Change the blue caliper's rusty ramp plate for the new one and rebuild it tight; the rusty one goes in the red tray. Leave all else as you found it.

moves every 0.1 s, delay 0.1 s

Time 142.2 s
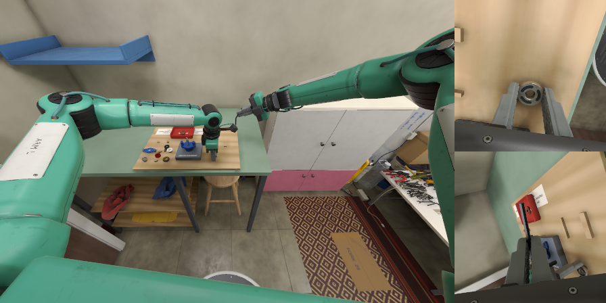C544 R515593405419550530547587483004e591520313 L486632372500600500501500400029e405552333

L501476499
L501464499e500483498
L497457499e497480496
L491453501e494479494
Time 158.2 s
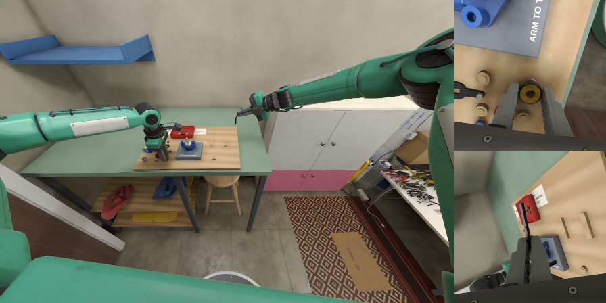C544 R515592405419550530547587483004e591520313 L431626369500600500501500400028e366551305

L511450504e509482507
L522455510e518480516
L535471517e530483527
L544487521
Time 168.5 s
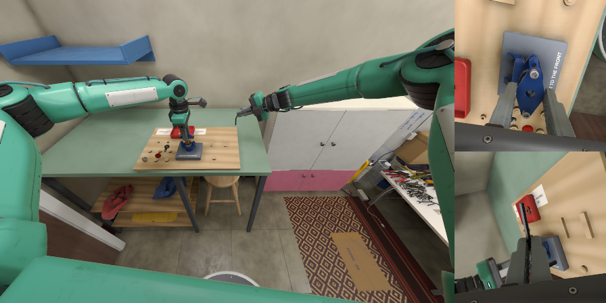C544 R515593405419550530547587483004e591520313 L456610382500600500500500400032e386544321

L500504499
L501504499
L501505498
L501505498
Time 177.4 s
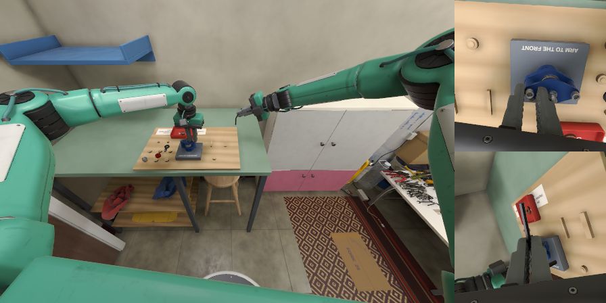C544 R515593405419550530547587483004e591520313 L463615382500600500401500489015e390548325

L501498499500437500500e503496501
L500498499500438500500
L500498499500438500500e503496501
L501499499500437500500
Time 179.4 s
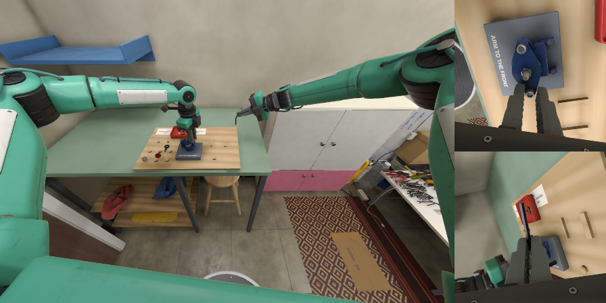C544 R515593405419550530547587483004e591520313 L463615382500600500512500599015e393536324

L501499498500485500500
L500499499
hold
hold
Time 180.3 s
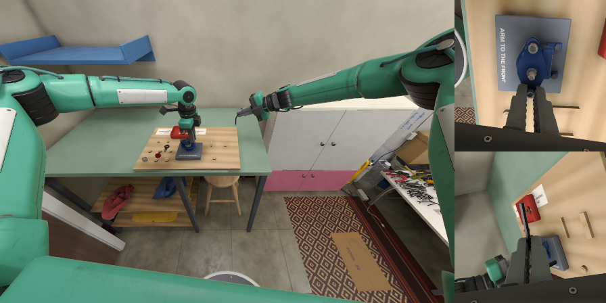C544 R515593405419550530547587483004e591520313 L463615382500600500533500594009e393538324

L501498499500563500500
L501498499500563500497e500508502
L500498499500563500497
L500498499500562500497e501506502
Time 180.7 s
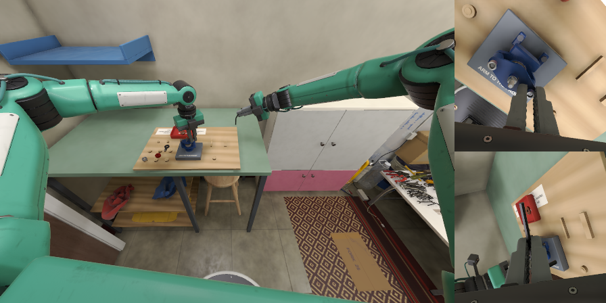C544 R515593405419550530547587483004e591520313 L463615382500600500594500533009e392541324

L500498499500562500500
L501498499501562500500e501506502
L501498499501563500500
L501498499500563500500e502506502
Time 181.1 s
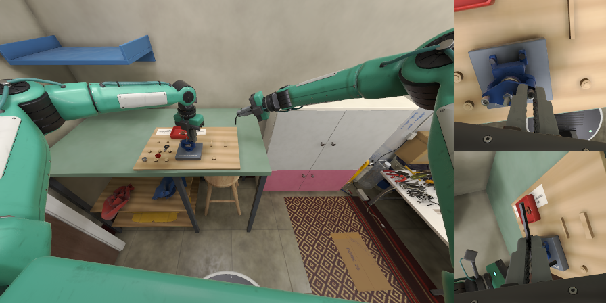C544 R515593405419550530547587483004e591520313 L463615382500600500585500447009e391544325

L500498499500563500500
L500498499500562500500e502505502
L500498499500562500500
L500498499501562500500e502503502
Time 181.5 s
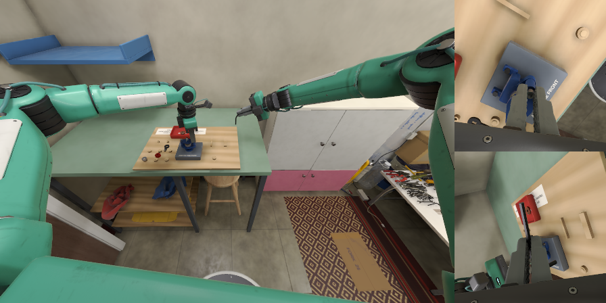C544 R515592405419550530547587483004e591520313 L463615382500600500511500401009e391545325

L500498499501562500500
L501498499500562500500
L501498499500563500500e503507503
L501498499501563500500
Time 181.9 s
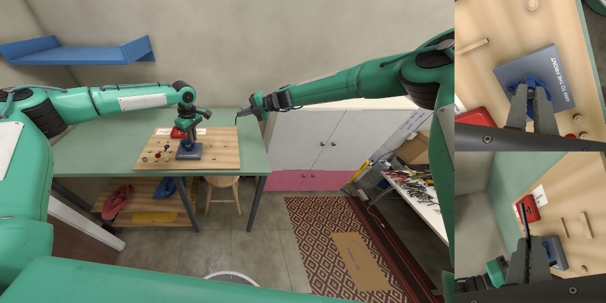C544 R515593405419550530547587483004e591520313 L463615382500600499430500429009e390548325

L500498499501563500500e501503501
L500498499500562500500
L500498499500562500500e504503503
L500498499500558500500
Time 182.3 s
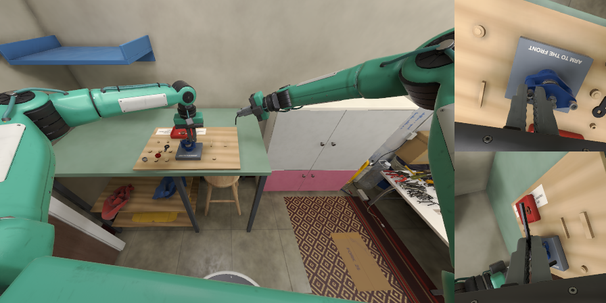C544 R515593405419550530547587483004e591520313 L463615382500600500401500511009e390549325

L501498499501538500500
L501498499501515500500
hold
hold
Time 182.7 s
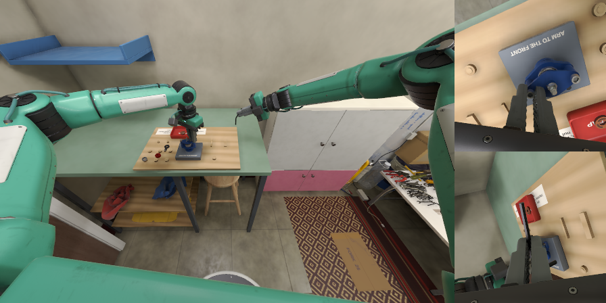C544 R515593405419550530547587483004e591520313 L463615382500600500415500553009e390550325

hold
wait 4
L501497500500475500506e503496501
L501497500500450500500
L500498499500438500500
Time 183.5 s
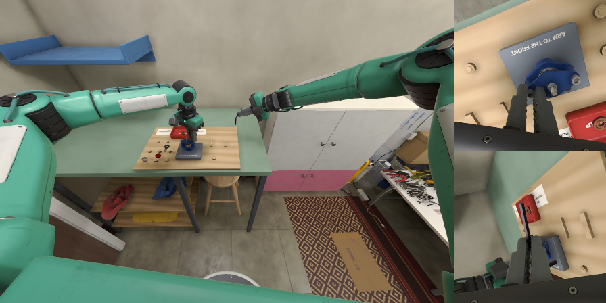C544 R515593405419550530547587483004e591520313 L463614382500600500405500532015e390548325

L500500498500438500500e502499501
L500499498500438500500
L501498499500438500500e503496501
L500499499500437500500e503496501
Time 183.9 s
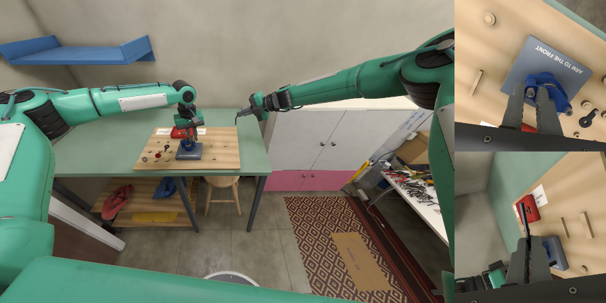C544 R515593405419550530547587483004e591520313 L463614382500600500415500447015e390548325

L500499499500437500500
L501499499500437500500e503496501
L500499499500438500500
L500499499500438500500e504493501
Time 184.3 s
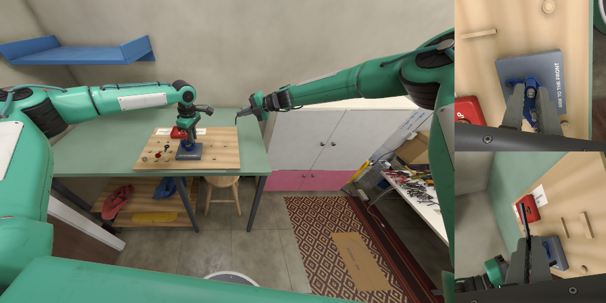C544 R515593405419550530547587483004e591520313 L463614382500600500490500401015e391545325

L500499498500437500500
L501498499500437500500
L501499499500437500500e503497501
L501499499500438500500
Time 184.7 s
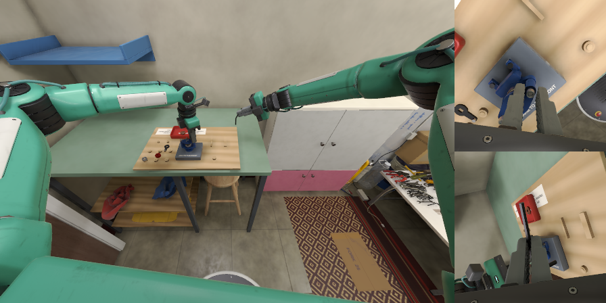C544 R515593405419550530547587483004e591520313 L463614382500600500571500430015e391543325

L500499498500438500500e504494501
L500499498500437500500
L501498499500437500500e504495501
L501499499500437500500
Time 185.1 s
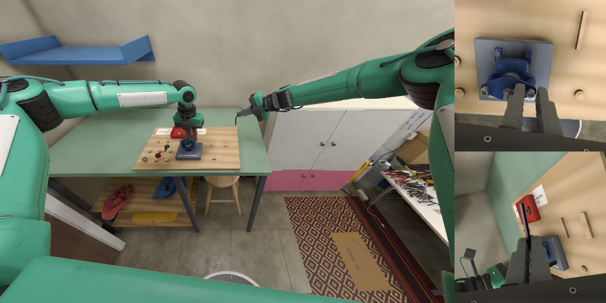C544 R515593405419550530547587483004e591520313 L463614382500600500599500512015e392541325

L501498499500438500500e505493501
L500499499500438500500
L500499499501437500500e505493501
L500499499501437500500
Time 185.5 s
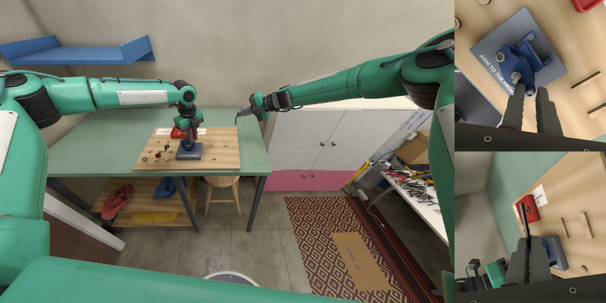C544 R515593405419550530547587483004e591520313 L463614382500600500552500585015e393538324

L501498499500442500500e505493501
L500499498500463500500
L500499499500485500500
hold
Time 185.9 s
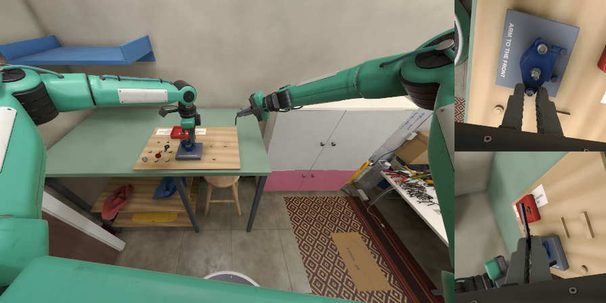C544 R515593405419550530547587483004e591520313 L463615382500600500489500599015e393536324

hold
hold
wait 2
L500500498
hold
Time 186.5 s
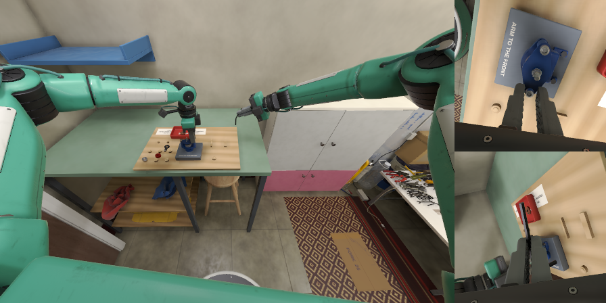C544 R515593405419550530547587483004e591520313 L463615382500600500488500599015e393536324

hold
hold
L501499499500525500492
L501499499500550500500e500508502
L501499499500561500500
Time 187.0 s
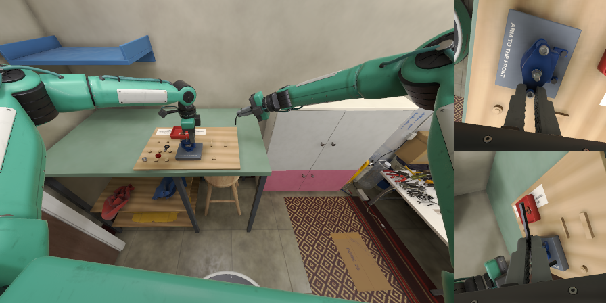C544 R515593405419550530547587483004e591520313 L463615382500600500511500599009e393537324

L501499499500562500500e500508502
L501499499500562500497
L501499499500562500500e500509502
L501499499500562500500e501507502
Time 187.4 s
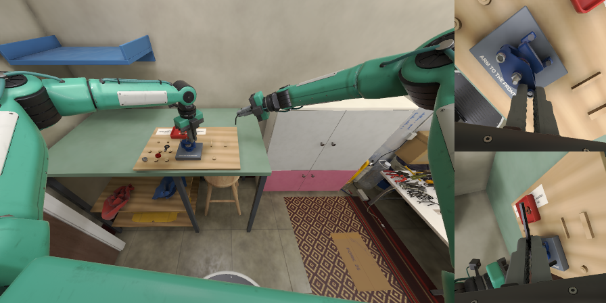C544 R515593405419550530547587483004e591520313 L463615382500600500584500554009e392540324

L500499499500563500500
L500499499500563500500e501506502
L500499499500562500500
L500499499500562500500
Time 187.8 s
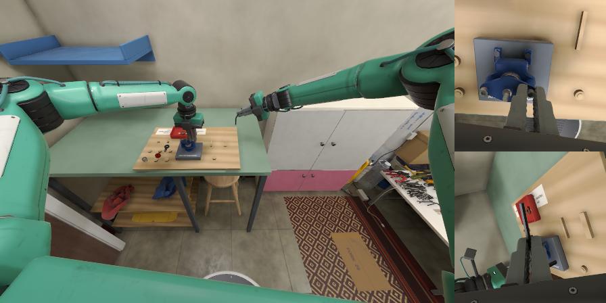C544 R515593405419550530547587483004e591520313 L463615382500600500595500468008e391542324

L500499499500563500500e501507502
L500499499500563500500
L500499499500563500500e502505502
L500499499500562500500
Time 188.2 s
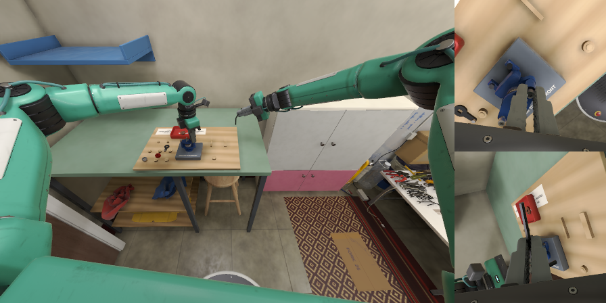C544 R515593405419550530547587483004e591520313 L463615382500600500534500406008e391545325

L500499499501562500500e502504502
L500499499501562500500
L500499499501562500500
L500499499500562500500e502505502
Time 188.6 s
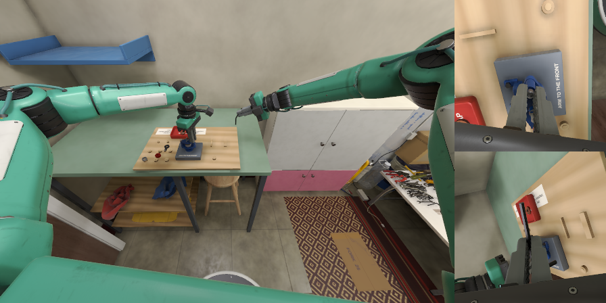C544 R515593405419550530547587483004e591520313 L463615382500600500448500415008e390547325

L500499499500563500500
L500499500501563500500e501503501
L500499500501563500500
L500499500501562500500e503502502
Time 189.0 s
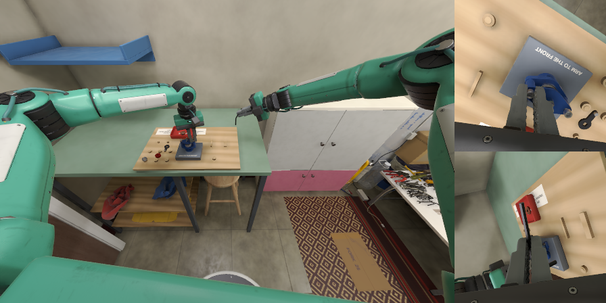C544 R515593405419550530547587483004e591520313 L463615382500600500401500488008e390549325

L500499500500558500500
L500499500501538500500
L500499500501515500500
hold
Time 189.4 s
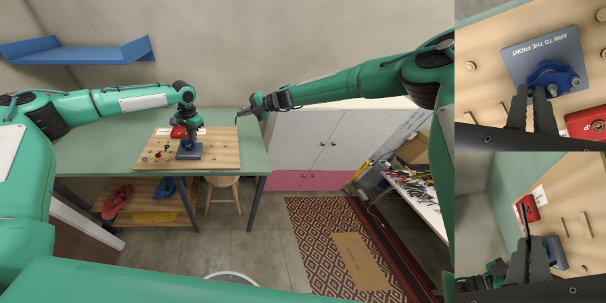C544 R515592405419550530547587483004e591520313 L463615382500600500415500552008e390549325

hold
L500499500500474500506
L500498500500449500500e504496502
L501498499500438500500
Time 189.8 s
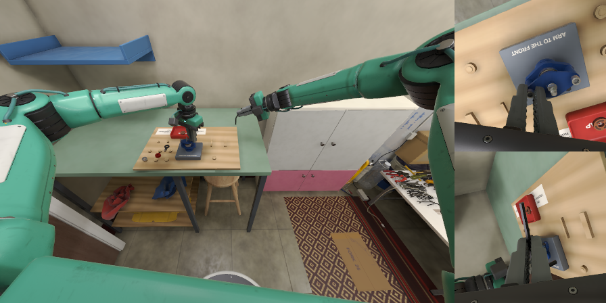C544 R515592405419550530547587483004e591520313 L463615382501600500405501531014e390549325

L501498498500438501500
L501499498500437501500e504498502
L501499499500437500500
L501499499500437500500e503496501
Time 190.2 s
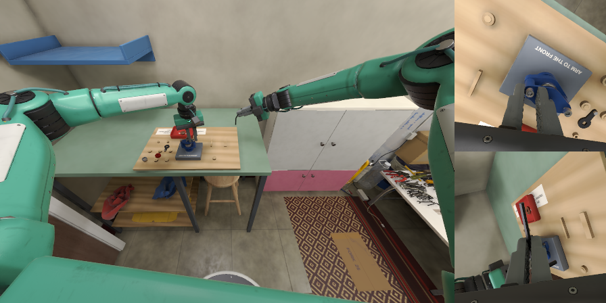C544 R515593405419550530547587483004e591520313 L463615382500600500416500445014e390548325

L500499498500438500500
L500498499500438500500e505494502
L500499499500437500500
L501499499500437500500
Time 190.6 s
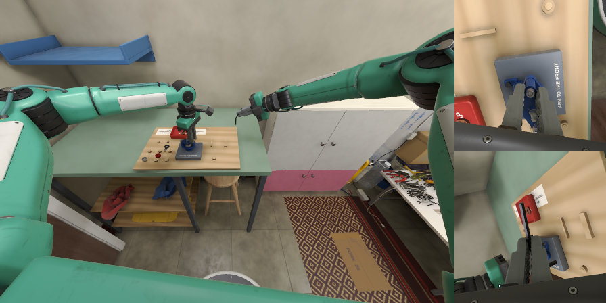C544 R515593405419550530547587483004e591520313 L463615382500600500490500400014e391545325

L501499499500438500500e503496501
L500499499500438500500
L500498499500437500500e504494501
L500499498500437500500
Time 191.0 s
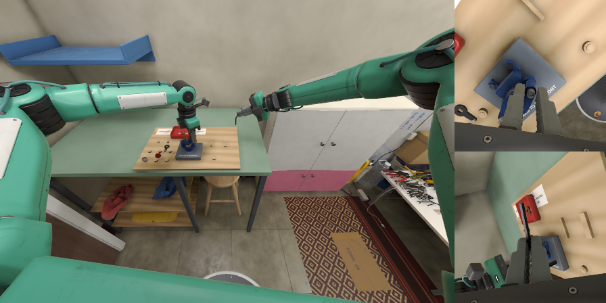C544 R515593405419550530547587483004e591520313 L463615382500600500572500431014e391543324

L501499498500438500500e505495502
L501499499500438500500
L501498499500438500500e505495502
L500499499500437500500
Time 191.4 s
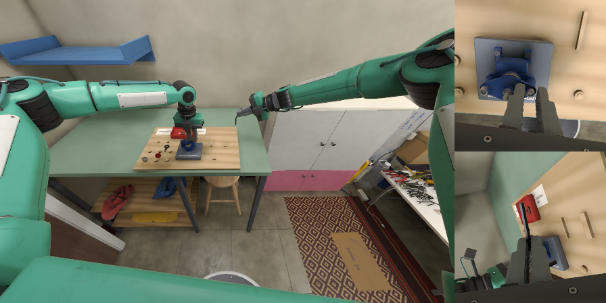C544 R515593405419550530547587483004e591520313 L463615382500600500599500513014e392541324

L501499499500437500500e505494501
L500499499500437500500
L501498499500438500500e505493501
L500499499500438500500
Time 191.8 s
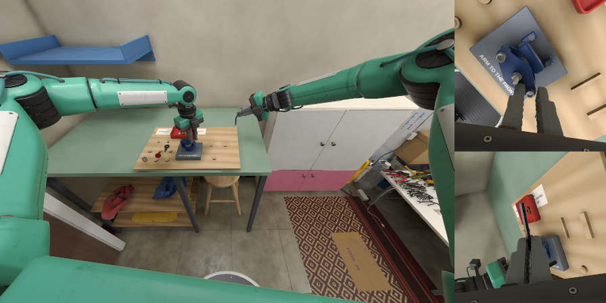C544 R515592405419550530547587483004e591520313 L463614382500600500551500586014e393538324

L500499499500442500500e505493501
L500499498500462500500
L501498499501485500500
L501499499
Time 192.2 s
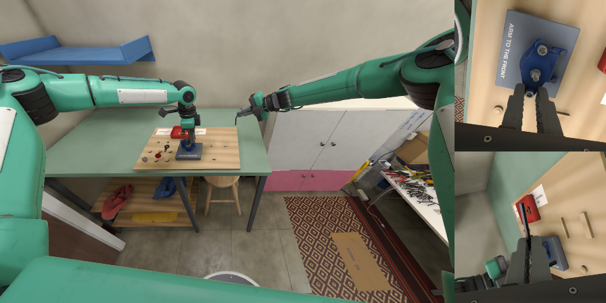C544 R515593405419550530547587483004e591520313 L463615382500600500487500599014e393536324

hold
L500499498500505500492
L500499498500525500500
L500499499500547500500e500508502
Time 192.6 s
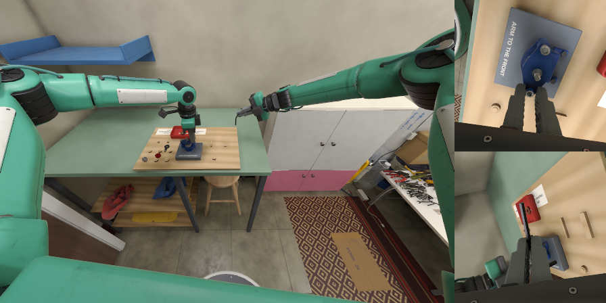C544 R515593405419550530547587483004e591520313 L463615382500600500493500600009e393537324

L500499499500560500500
L500499499500562500497e501509503
L500499499500562500500
L500499499500562500500e502507503
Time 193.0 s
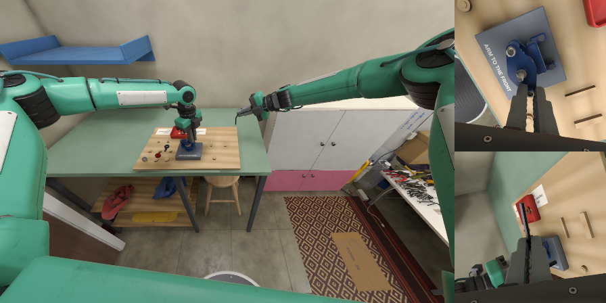C544 R515592405419550530547587483004e591520313 L463615382500600500569500572008e392540324

L500499499500563500500
L500499499501563500500e502507503
L500499499501563500500
L500499499501562500500e501506502
